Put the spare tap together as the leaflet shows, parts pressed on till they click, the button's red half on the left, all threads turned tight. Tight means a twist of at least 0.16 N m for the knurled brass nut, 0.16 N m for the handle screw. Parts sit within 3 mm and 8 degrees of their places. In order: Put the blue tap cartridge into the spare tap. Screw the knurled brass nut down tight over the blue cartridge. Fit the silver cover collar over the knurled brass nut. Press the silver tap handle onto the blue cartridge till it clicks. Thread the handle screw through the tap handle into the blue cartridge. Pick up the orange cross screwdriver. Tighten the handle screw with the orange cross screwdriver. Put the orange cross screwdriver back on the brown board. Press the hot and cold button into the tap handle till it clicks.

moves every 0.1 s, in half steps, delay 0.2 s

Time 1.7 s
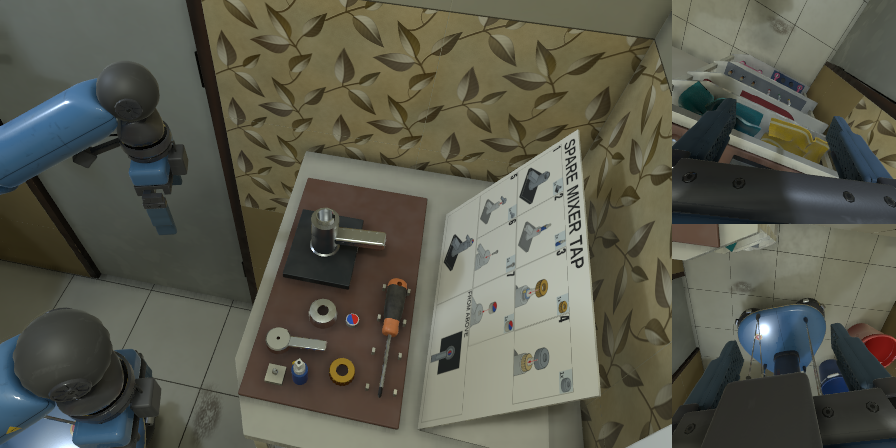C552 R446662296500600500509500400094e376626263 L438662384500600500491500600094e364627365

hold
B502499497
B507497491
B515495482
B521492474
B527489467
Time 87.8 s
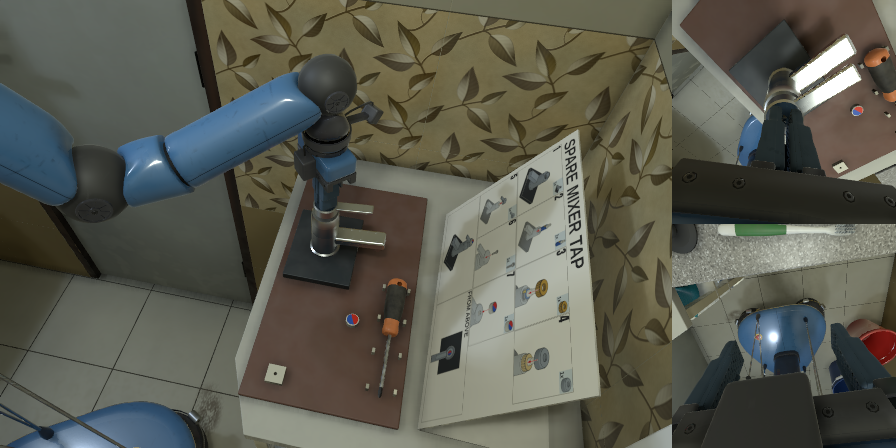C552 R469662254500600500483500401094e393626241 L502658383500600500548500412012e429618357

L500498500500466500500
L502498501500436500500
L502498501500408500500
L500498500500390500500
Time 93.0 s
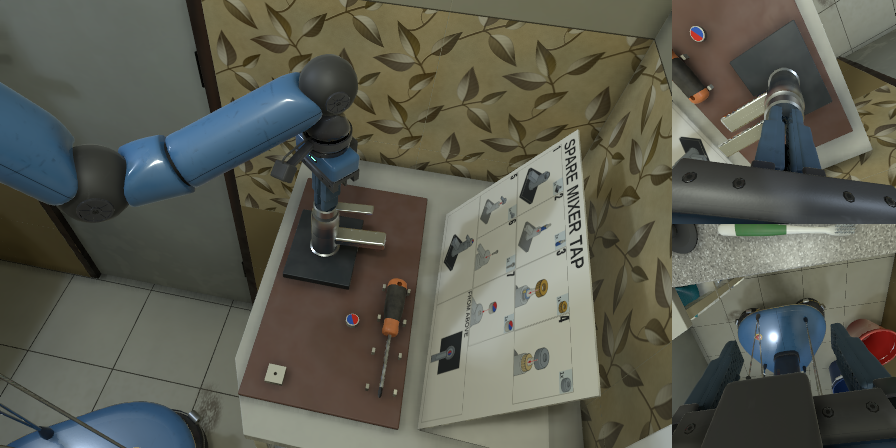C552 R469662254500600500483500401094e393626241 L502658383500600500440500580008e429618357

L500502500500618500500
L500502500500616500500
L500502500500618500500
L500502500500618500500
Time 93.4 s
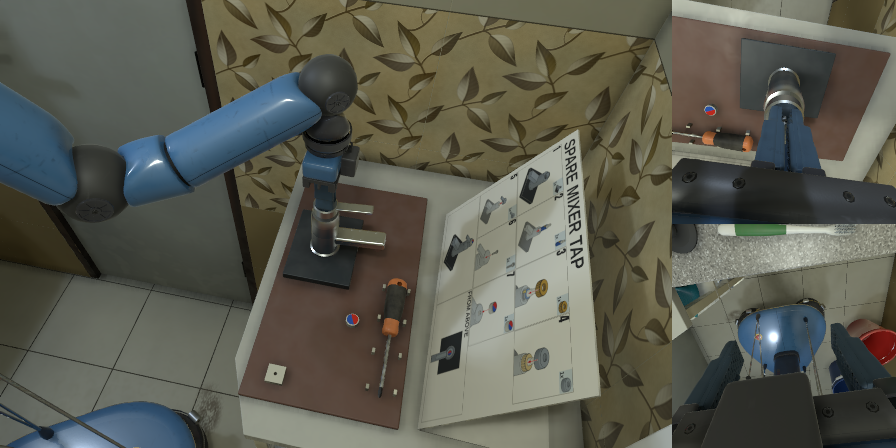C552 R469662254500600500483500401094e393626241 L502658383500600500524500597008e429618357

L500502500500618500500
L500502500500618500500
L500502500500618500500
L500502500500618500500
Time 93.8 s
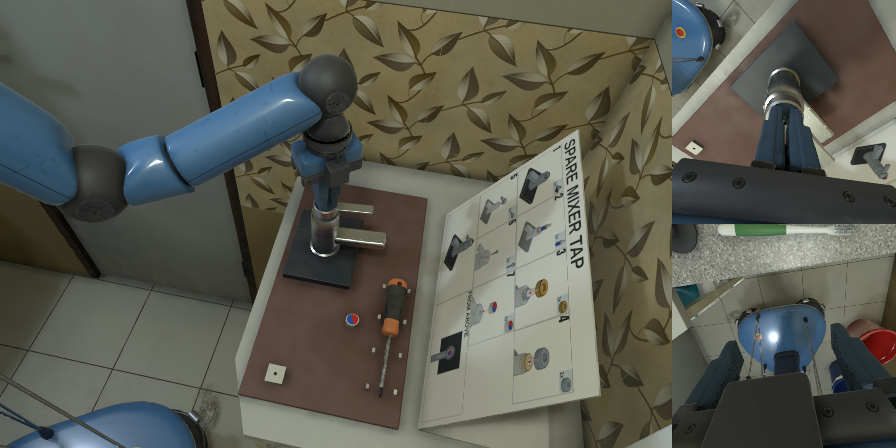C552 R469662254500600500483500401094e393626241 L502658383500600500595500531008e429618357

L500502500500618500500
L500502500500614500500
L500502500500600500500
L500502500500580500500
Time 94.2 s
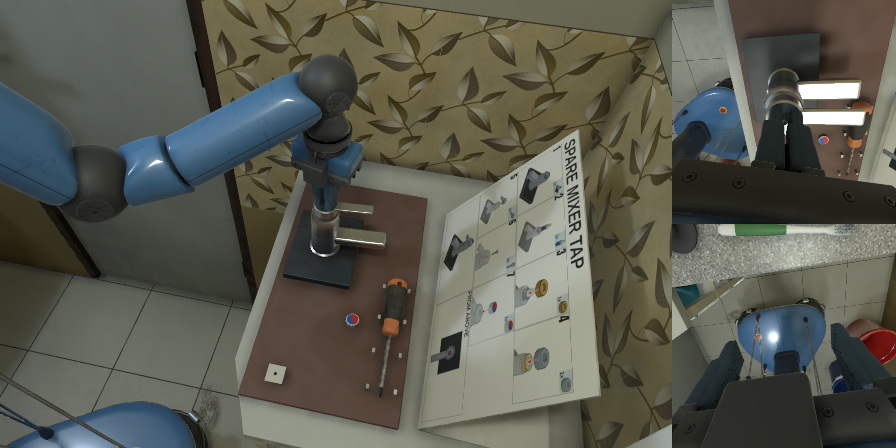C552 R469662254500600500483500401094e393626241 L502658383500600500584500446008e429618357

L500502500500546500500
L500502500500516500500
hold
hold
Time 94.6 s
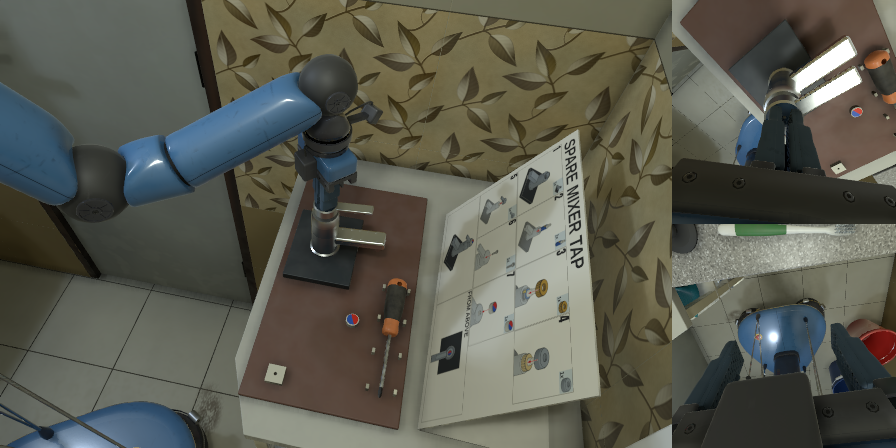C552 R469662254500600500483500401094e393626241 L502658383500600500549500413008e429618357

L500502500500500500507
hold
hold
hold
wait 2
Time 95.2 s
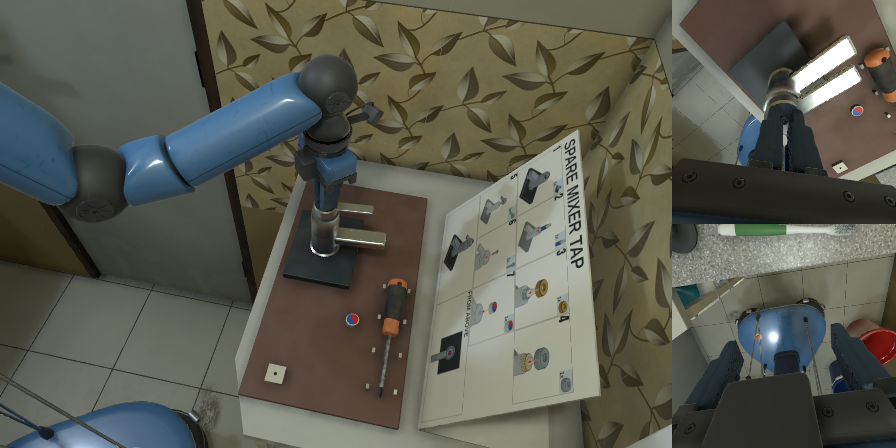C552 R469662254500600500483500401094e393626241 L502658383500600500549500413015e429618357

L500502500500492500500
L500500500500482500500
L500500500500476500500
L500502500500472500500
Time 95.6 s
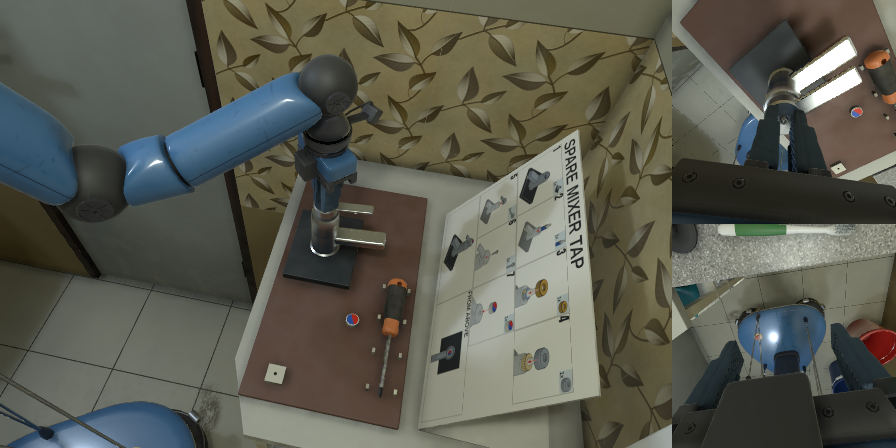C552 R469662254500600500483500401094e393626241 L502658383500600500552500415015e429618357

L500502500500478500497
hold
hold
hold
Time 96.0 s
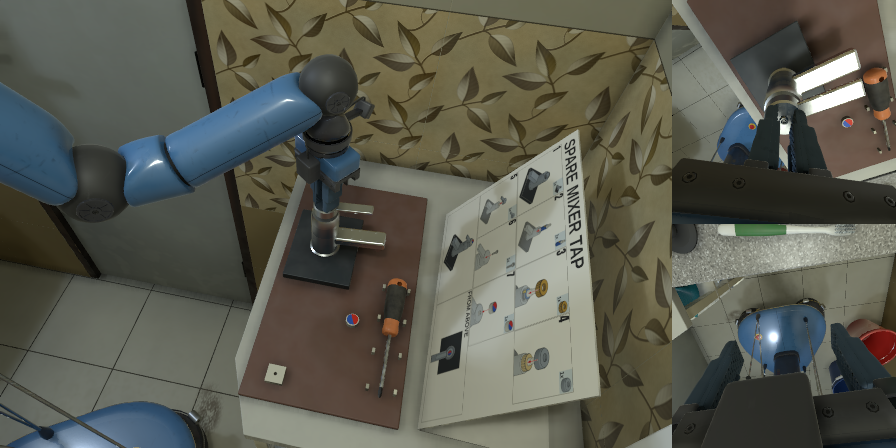C552 R469662254500600500483500401094e393626241 L502658383500600500565500424015e429618357

L499502502500500500497
hold
L500502500500498500497
hold
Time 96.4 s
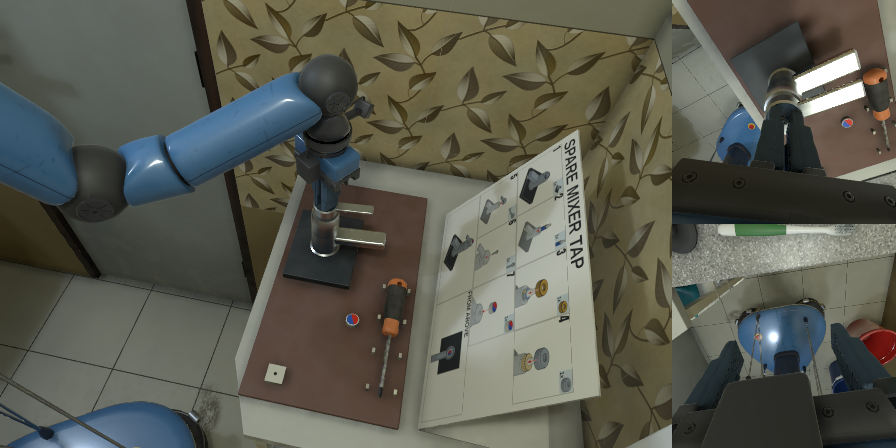C552 R469662254500600500483500401094e393626241 L502658383500600500565500424009e429618357

L500502500500506500500
L500502500500518500500
L500502500500524500500
L500502500500526500500
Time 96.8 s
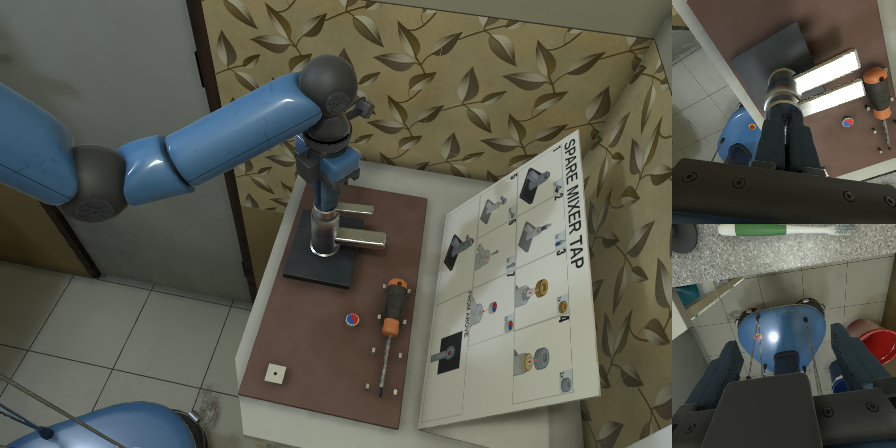C552 R469662254500600500483500401094e393626241 L502658383500600500563500422008e429618357

L500502500500520500500
L500502500500510500500
hold
hold
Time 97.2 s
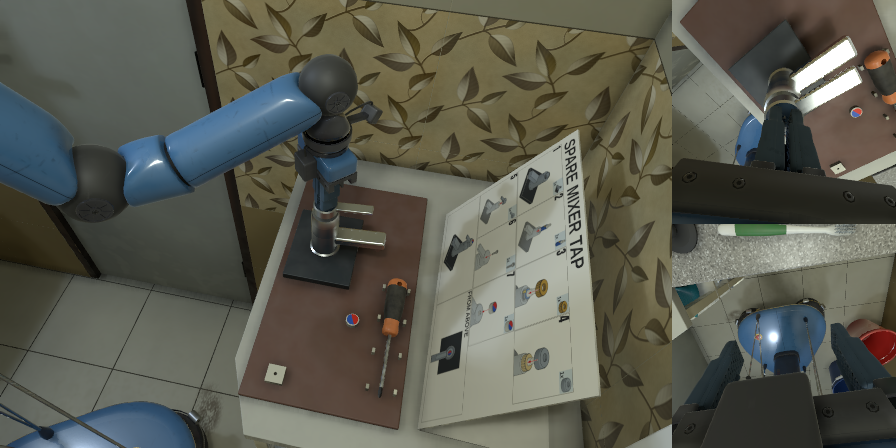C552 R469662254500600500483500401094e393626241 L502658383500600500550500413008e429618357

L500502500500500500516
hold
hold
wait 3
L500494500500496500500
